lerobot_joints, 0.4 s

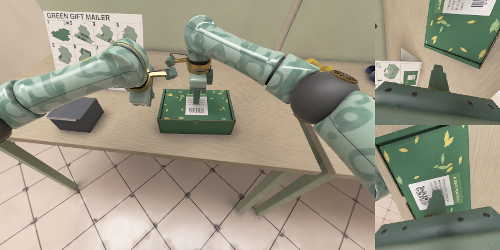R joints 99 3 -78 56 118 -118 3, 625 -16 868, 1 0 -100, 100 0 1, 0. L joints 90 34 -73 109 84 -111 13, 612 137 898, 57 1 -82, -82 2 -57, 0. Torso joints 199. Base. Camera 207 3 1227, 65 2 -76, 3 -100 0
{"right_j1.pos": 99.0, "right_j2.pos": 2.6, "right_j3.pos": -77.7, "right_j4.pos": 56.4, "right_j5.pos": 117.6, "right_j6.pos": -118.3, "right_j7.pos": 2.7, "right_grip.pos": 0, "left_j1.pos": 90.2, "left_j2.pos": 34.1, "left_j3.pos": -72.7, "left_j4.pos": 108.8, "left_j5.pos": 84.1, "left_j6.pos": -110.7, "left_j7.pos": 13.0, "left_grip.pos": 0, "t1.pos": 198.7, "forward.pos": 0.0, "left.pos": 0.0, "turn_left.pos": 0.0}

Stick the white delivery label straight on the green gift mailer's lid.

{"right_j1.pos": 100.2, "right_j2.pos": 6.9, "right_j3.pos": -79.3, "right_j4.pos": 68.3, "right_j5.pos": 122.4, "right_j6.pos": -120.4, "right_j7.pos": 11.8, "right_grip.pos": 0, "left_j1.pos": 90.2, "left_j2.pos": 34.0, "left_j3.pos": -72.8, "left_j4.pos": 108.9, "left_j5.pos": 83.9, "left_j6.pos": -110.8, "left_j7.pos": 13.3, "left_grip.pos": 0, "t1.pos": 198.3, "forward.pos": 0.0, "left.pos": 0.0, "turn_left.pos": 0.0}
